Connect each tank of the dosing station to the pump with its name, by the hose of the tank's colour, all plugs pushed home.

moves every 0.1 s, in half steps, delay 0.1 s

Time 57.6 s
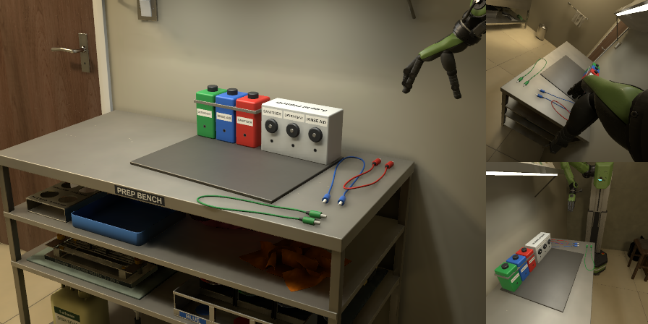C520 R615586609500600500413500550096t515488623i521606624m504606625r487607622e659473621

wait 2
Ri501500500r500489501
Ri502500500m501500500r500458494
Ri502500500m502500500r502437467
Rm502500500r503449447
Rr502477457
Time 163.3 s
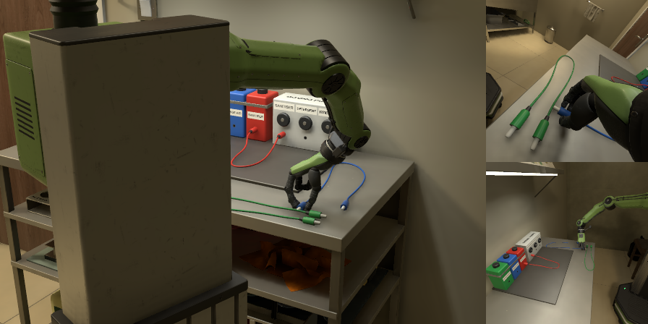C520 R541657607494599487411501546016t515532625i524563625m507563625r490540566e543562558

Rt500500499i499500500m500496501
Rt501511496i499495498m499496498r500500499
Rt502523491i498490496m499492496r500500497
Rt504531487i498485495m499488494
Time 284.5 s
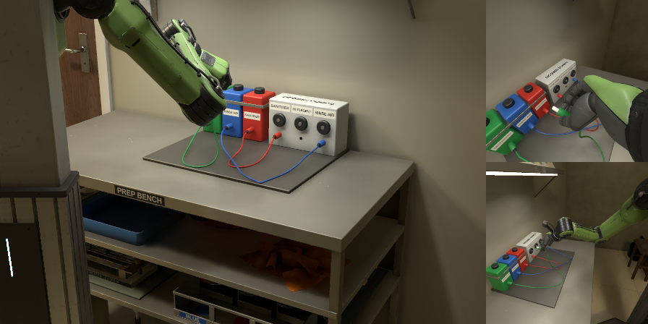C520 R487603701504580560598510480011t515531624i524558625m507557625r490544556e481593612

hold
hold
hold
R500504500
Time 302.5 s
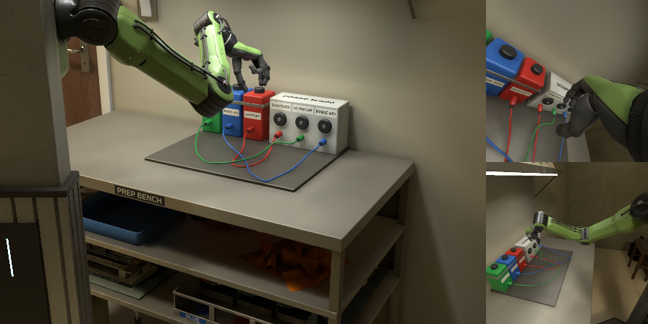C520 R513604709527595486580486558048t515515624i524578625m506579625r490540566e485595634

R500456500e500456500
R500456500e500456498
R500456500e500456498
R498458498e500458498
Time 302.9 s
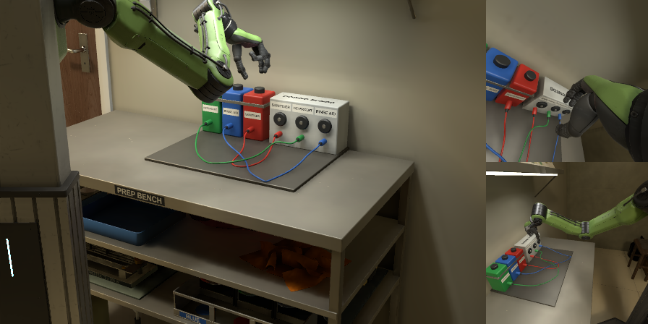C520 R513595709527595486580486558048t515515624i524578625m506579625r490540566e485585634

R498464498e501460496
R500474500e499468496
R500488500e498484498
hold
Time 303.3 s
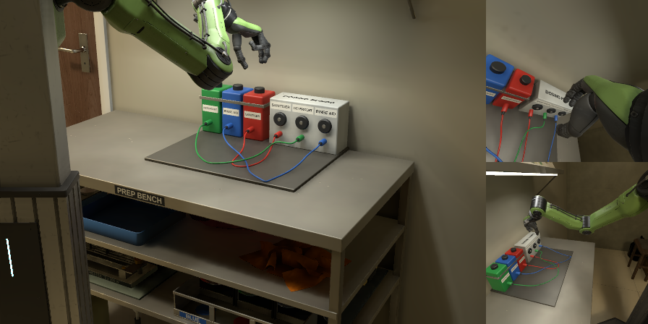C520 R513588709527595486580486558048t515515624i524578625m506579625r490540566e485577634

hold
hold
hold
R499500504
R501516520501498504500
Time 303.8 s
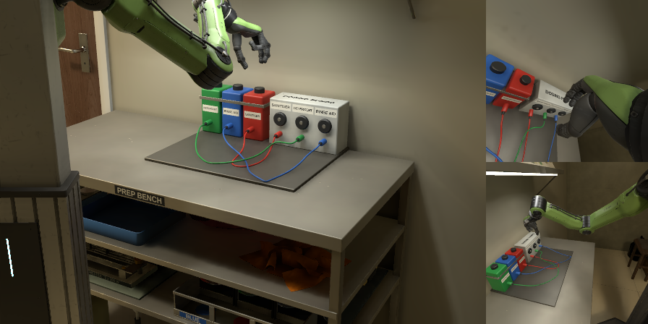C520 R513588709527595486580486558048t515515624i524578625m506579625r490540566e485576634

R501534541503494509500
R502548561504492511500
R504554574506490513500
R503548580508490513500
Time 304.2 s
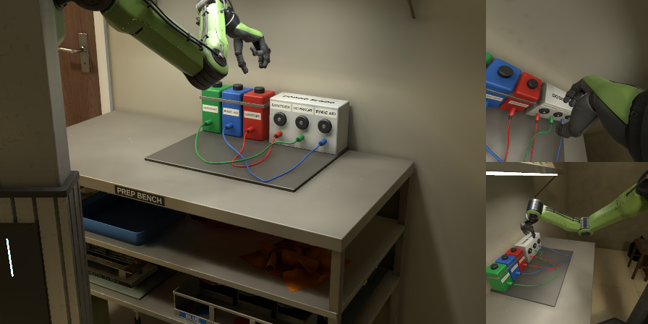C520 R514595716522597488579489560048t515515624i524578625m506579625r490540566e481578638

R503536580508492513500
R505520568506494511500
R506508552505494507500
R503500529
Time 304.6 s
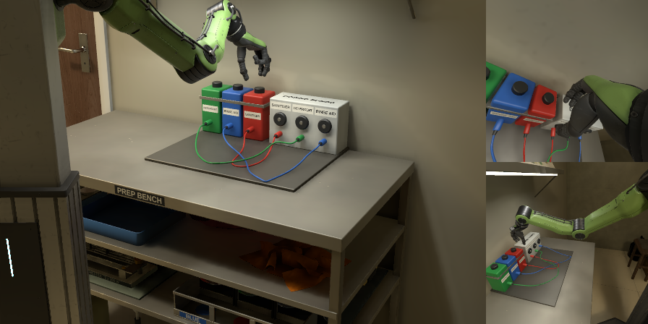C520 R514603732513599493576494564048t515515624i524578625m506579625r490540566e474576649

hold
hold
hold
R509514520501500504500
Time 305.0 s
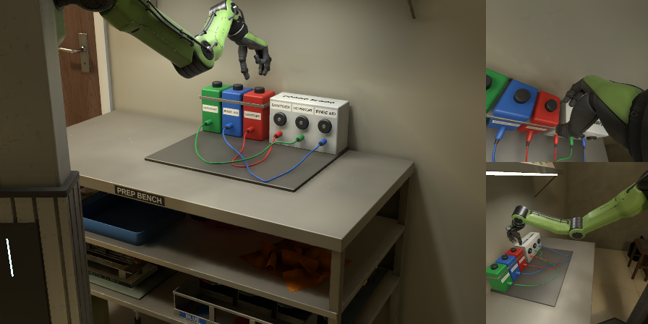C520 R515603736512599495575494566048t515515624i524578625m506578625r490540566e473574652

R518528539503500507500
R517544545505496507500
R514554537503494505500
R509550520
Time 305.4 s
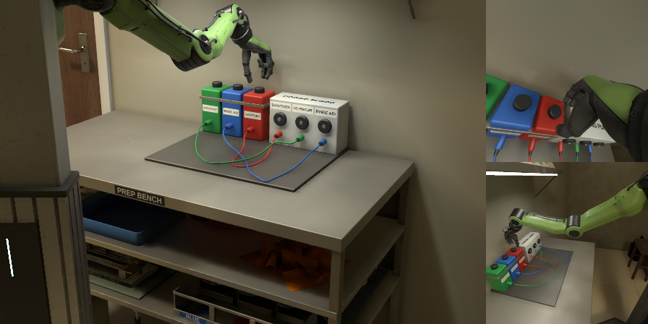C520 R517608742508600496575496566048t515515624i524578625m506578625r490540566e471570658

R505538507502496500500
R502520502
hold
hold
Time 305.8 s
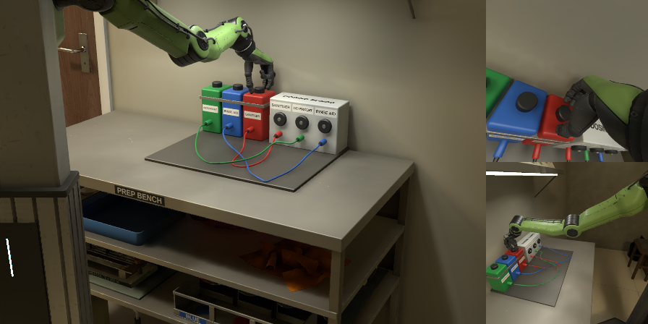C520 R519617745507600498573496568048t515515624i524578625m506578625r490540566e470569660

Rt500504500i500496500m501496500
Rt500505500i500495500m501495500
Rm500495500
Rt500504500i500495500m500495500
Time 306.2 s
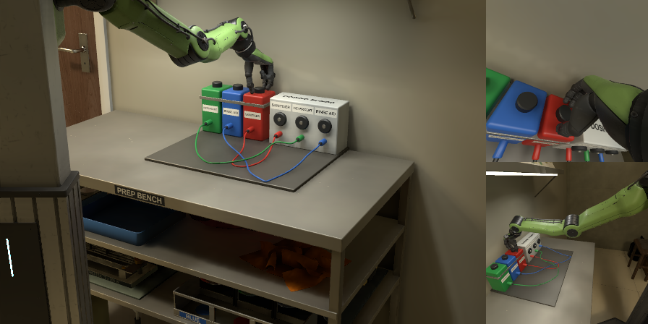C520 R519617745507600498573496568042t515517624i524575625m507574625r490540566e470569660

R500500500t500504500i500495500m500495500
Rt500504500m500495500
Rt500504500i500495500m500495500
Rt500504500i500496500m500499500
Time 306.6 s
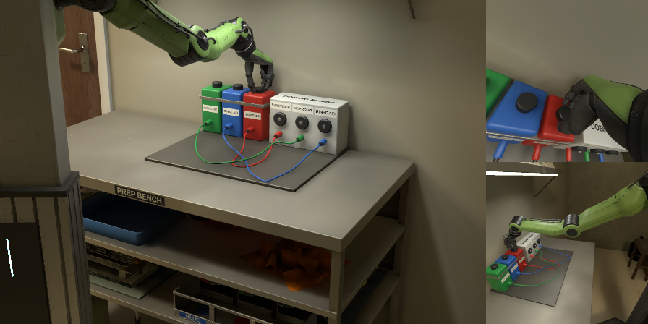C520 R519617745507600498573496568032t515522624i524570625m507568625r490540566e470568661

Rt500501500i500495500
Rt500506499i500497500m500496499
Rt501521494i499491497m499488496r500500498
Rt502529491i498487496m499485494r500500497
hold
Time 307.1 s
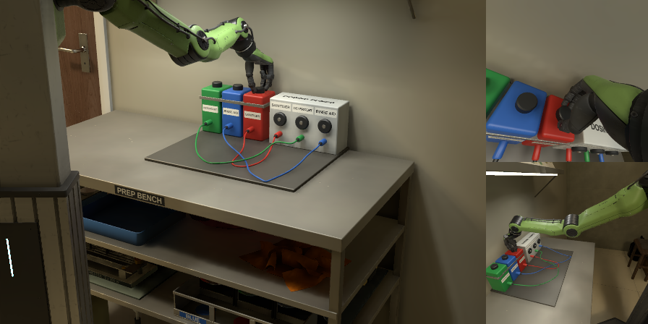C520 R519617745507600498573496568028t515523624i524567626m507567625r490540566e470568661

Rt503528491i498487496m500485494r500500497
R500500500r500500497
Rt503529490i498486496
Rr500500497
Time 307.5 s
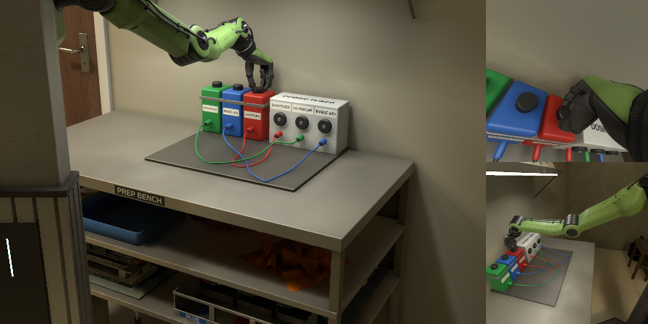C520 R519617745507600497573496568026t515525624i524566625m507566625r490540561e470568661

R498500500t503531489i498485495m499484493
R495502493500502500500r500501497
R490502486500504500500t504532488i497484495m499483493
R482502475498504500500t504533487i497482494m498481492
